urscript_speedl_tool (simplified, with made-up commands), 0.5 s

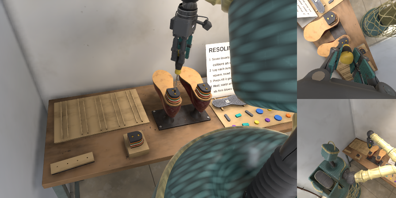R 133 418 706, 0 100 0, -50 0 -87, 30. Base. Camera 822, 2 67 74, 100 -3 0

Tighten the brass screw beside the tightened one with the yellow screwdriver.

speedl(in_tool([0.002, 0.002, -0.001, 0.00, 0.00, -1.95]), a=5)
rq_move(255)
set_base([0.000, 0.000, 0.000])
